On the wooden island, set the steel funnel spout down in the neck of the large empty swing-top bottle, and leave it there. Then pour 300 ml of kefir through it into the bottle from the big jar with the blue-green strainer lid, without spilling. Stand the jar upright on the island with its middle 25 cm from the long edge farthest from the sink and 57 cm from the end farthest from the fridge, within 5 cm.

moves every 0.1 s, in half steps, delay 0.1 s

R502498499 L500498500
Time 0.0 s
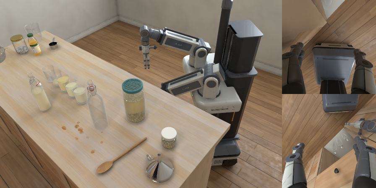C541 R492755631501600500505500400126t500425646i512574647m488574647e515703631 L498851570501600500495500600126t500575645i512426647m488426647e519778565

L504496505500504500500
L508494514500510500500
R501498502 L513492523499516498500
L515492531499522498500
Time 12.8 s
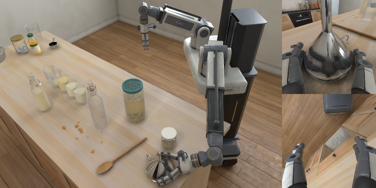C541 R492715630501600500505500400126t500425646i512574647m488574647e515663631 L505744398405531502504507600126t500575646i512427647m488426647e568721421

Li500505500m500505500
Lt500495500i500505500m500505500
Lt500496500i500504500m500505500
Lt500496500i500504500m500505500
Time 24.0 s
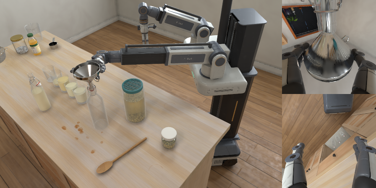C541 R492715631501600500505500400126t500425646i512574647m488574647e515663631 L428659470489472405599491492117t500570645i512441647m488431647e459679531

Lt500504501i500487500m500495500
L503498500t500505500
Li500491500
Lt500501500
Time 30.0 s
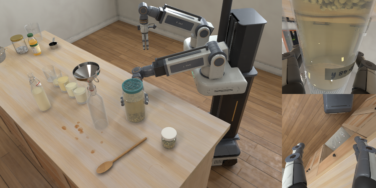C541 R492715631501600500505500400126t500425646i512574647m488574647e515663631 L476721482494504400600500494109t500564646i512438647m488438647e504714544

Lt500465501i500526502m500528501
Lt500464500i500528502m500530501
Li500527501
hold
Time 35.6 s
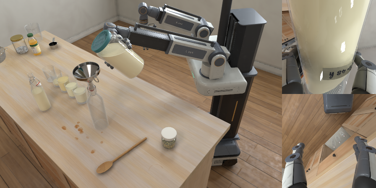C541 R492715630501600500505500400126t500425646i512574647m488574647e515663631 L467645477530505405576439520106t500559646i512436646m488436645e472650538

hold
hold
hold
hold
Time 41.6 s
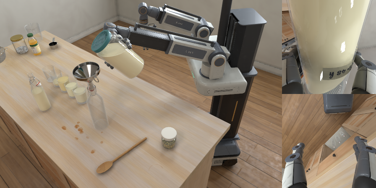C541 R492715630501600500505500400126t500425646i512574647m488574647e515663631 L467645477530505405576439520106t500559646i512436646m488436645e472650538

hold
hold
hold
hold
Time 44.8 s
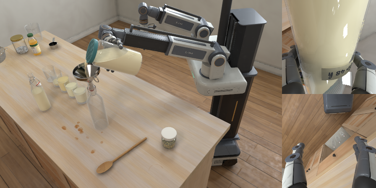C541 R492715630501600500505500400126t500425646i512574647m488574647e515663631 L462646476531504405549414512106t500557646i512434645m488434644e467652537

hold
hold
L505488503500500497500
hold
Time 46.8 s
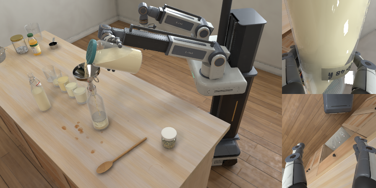C541 R492715630501600500505500400126t500425646i512574647m488574647e515663631 L462646477532503405544411511106t500556646i512434645m488434644e466651537

L504488502
L504488502502500496500
hold
L505488503
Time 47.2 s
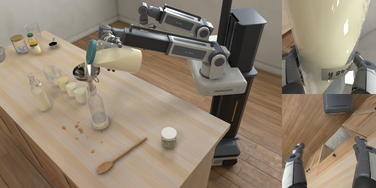C541 R492715630501600500505500400126t500425646i512574647m488574647e515663631 L462645476532503405542410511106t500556646i512434645m488434644e466651537

hold
hold
hold
L504486502502500496500
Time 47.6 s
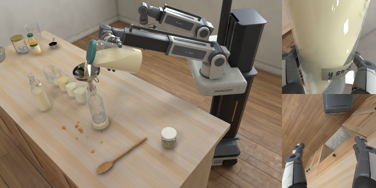C541 R492715630501600500505500400126t500425646i512574647m488574647e515663631 L462645477532503405542410511106t500556646i512434645m488434644e466651537

hold
hold
hold
hold
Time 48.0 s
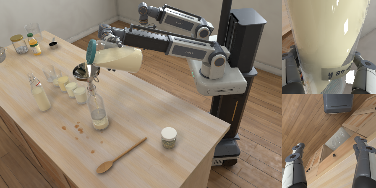C541 R492715630501600500505500400126t500425646i512574647m488574647e515663631 L462645476532503405541410511106t500556646i512434645m488434644e466651537

L504488505502500496500
hold
hold
L504488502
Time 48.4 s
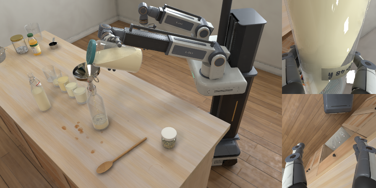C541 R492715630501600500505500400126t500425646i512574647m488574647e515663631 L462645477532503405540409510106t500556646i512434645m488434644e466651537

hold
hold
L504488502502500496500
hold
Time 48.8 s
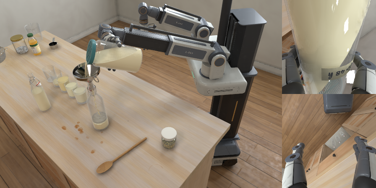C541 R492715630501600500505500400126t500425646i512574647m488574647e515663631 L462645476532503405540409510106t500556646i512434645m488434644e466651537

hold
hold
hold
hold
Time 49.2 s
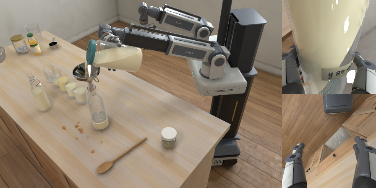C541 R492715630501600500505500400126t500425646i512574647m488574647e515663631 L462644476532503405539408510106t500556646i512434645m488434644e466650537

L504488505502500496500
hold
hold
hold
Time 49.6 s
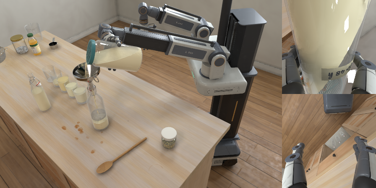C541 R492715630501600500505500400126t500425646i512574647m488574647e515663631 L462644477532503405538408510106t500556646i512434645m488434644e466650537

hold
hold
hold
L504488502502500496500
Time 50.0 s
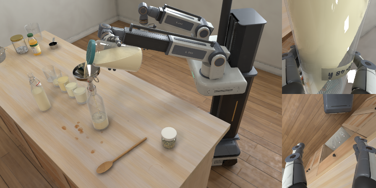C541 R492715630501600500505500400126t500425646i512574647m488574647e515663631 L462644477532503405538408510106t500556646i512434645m488434644e466650537

hold
hold
hold
hold
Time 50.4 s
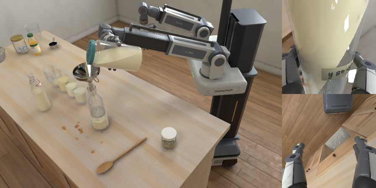C541 R492715630501600500505500400126t500425646i512574647m488574647e515663631 L462644476532503405537407509106t500556646i512434645m488434644e466650537

hold
hold
L504492502500500503500
L504496502498500510500
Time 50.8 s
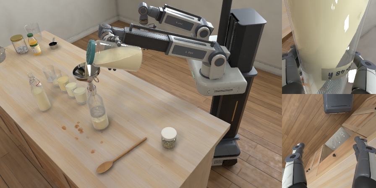C541 R492715630501600500505500400126t500425646i512574647m488574647e515663631 L462644476532503405538408510106t500557646i512434645m488434644e466650537

L503502503495500519500
L503506503494500528500
L509506505494500531500
L515504506493500529500
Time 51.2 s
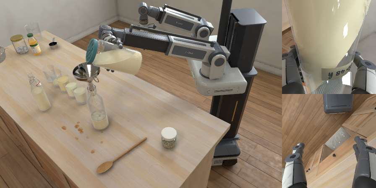C541 R492715630501600500505500400126t500425646i512574647m488574647e515663631 L462647477531504405554417514106t500557646i512434645m488434644e467652537

L515498506495500519500
hold
hold
hold
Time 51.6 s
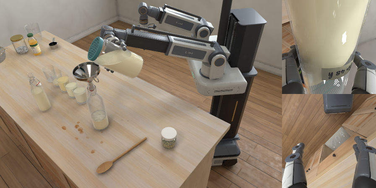C541 R492715630501600500505500400126t500425646i512574647m488574647e515663631 L463648477531505405561422516106t500557646i512434645m488434644e468653537

hold
hold
L507490505
L507488505
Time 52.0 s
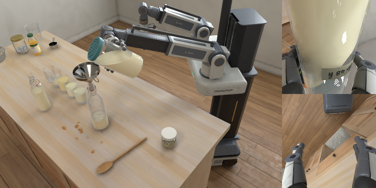C541 R492715630501600500505500400126t500425646i512574647m488574647e515663631 L463648477531505405561422516106t500557646i512434645m488434644e469653537

hold
hold
hold
hold
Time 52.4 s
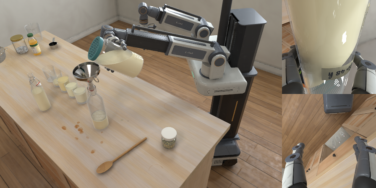C541 R492715630501600500505500400126t500425646i512574647m488574647e515663631 L464648477531505405561422516106t500557646i512434645m488434644e469653537

hold
hold
hold
hold
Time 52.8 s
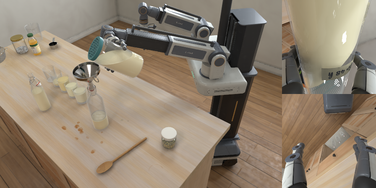C541 R492715630501600500505500400126t500425646i512574647m488574647e515663631 L464648477531505405561422516106t500557646i512434645m488434644e469653537

hold
hold
hold
hold
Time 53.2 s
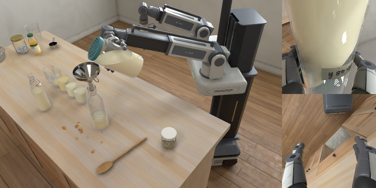C541 R492715630501600500505500400126t500425646i512574647m488574647e515663631 L464648477531505405561422516106t500557646i512434645m488434644e469653537

hold
hold
hold
hold
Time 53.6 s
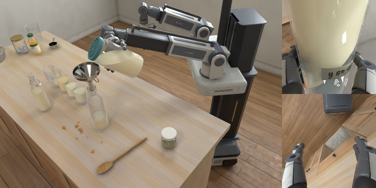C541 R492715630501600500505500400126t500425646i512574647m488574647e515663631 L464648477531505405561422516106t500557646i512434645m488434644e469653537

hold
hold
hold
hold
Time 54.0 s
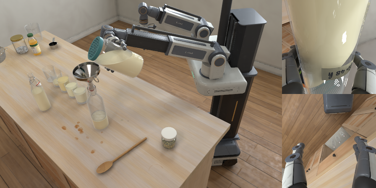C541 R492715630501600500505500400126t500425646i512574647m488574647e515663631 L464648477531505405561422516106t500557646i512434645m488434644e469653537

hold
hold
hold
hold
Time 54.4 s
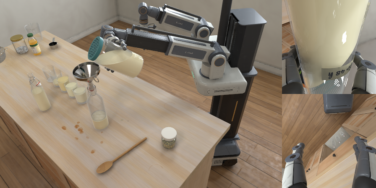C541 R492715630501600500505500400126t500425646i512574647m488574647e515663631 L464648477531505405561422516106t500557646i512434645m488434644e469653537

L512494518498504504500
L522500534496508511500
L525512550495510519500
L519522552495510522500
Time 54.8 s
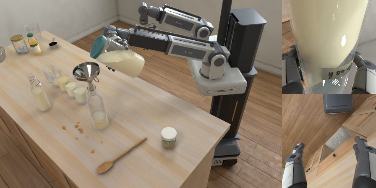C541 R492715630501600500505500400126t500425646i512574647m488574647e515663631 L466650482526504404568428515106t500557646i512434645m488434644e474655543

L509536549494510525500
L502546544496512524500
L497554541497512525500
L495556535499512524500
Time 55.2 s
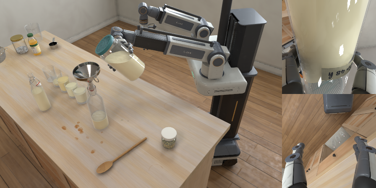C541 R492715630501600500505500400126t500425646i512574647m488574647e515663631 L467661491518504402581442512106t500557646i512434645m488434644e480664551

L491558533499512524500
L490560532499512524500
L487562531500512526500
L485564530500512526500
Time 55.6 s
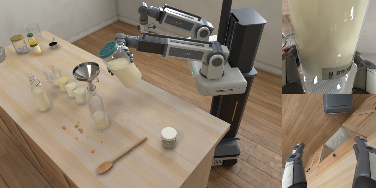C541 R492715630501600500505500400126t500425646i512574647m488574647e515663631 L463675498508505400591458505106t500557646i512434645m488435644e483676557

L484566528500510526500
L483566529500510526500
L481566528501510527500
L481566528503510526500
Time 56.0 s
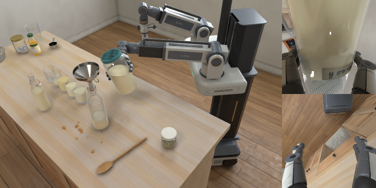C541 R492715631501600500505500400126t500425646i512574647m488574647e515663631 L459690503500505400597476499106t500557646i512435645m488435644e484689562

L483566527503512526500
L482566525503512526500
L485568523503510523500
L489568519504508517500
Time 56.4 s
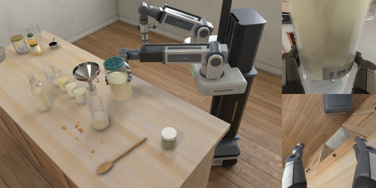C541 R492715631501600500505500400126t500425646i512574647m488574647e515663631 L455706508491505401599494491106t500558646i512436645m488436645e485701565

L496560511503504510500
L499544506501502504500
L501520502
hold
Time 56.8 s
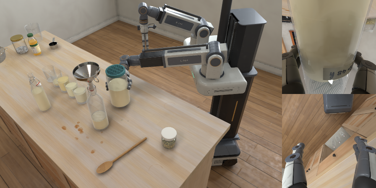C541 R492715631501600500505500400126t500425646i512574647m488574647e515663631 L453718510489505401599499489106t500559646i512436645m488437645e485711566

hold
L504488502
hold
hold
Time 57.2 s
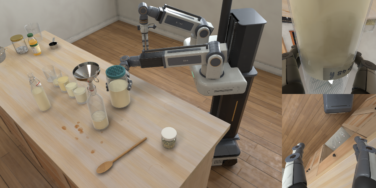C541 R492715631501600500505500400126t500425646i512574647m488574647e515663631 L454718510489506401599499489106t500559646i512436645m488437645e485711566

hold
hold
L503496500
L503500500
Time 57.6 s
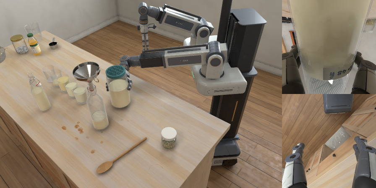C541 R492715631501600500505500400126t500425646i512574647m488574647e515663631 L454718510489506401599499489106t500559646i512436645m488437645e485711566

L503502500
L504502502
L504502502
L503502503
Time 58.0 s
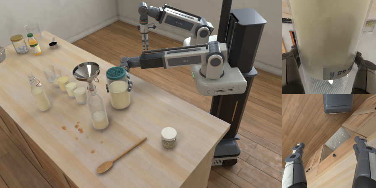C541 R492715631501600500505500400126t500425646i512574647m488574647e515663631 L454721510489506401599499489106t500559646i512436645m488437645e485713566

L501502502501500502500
L501506502
L501510502
L501492502
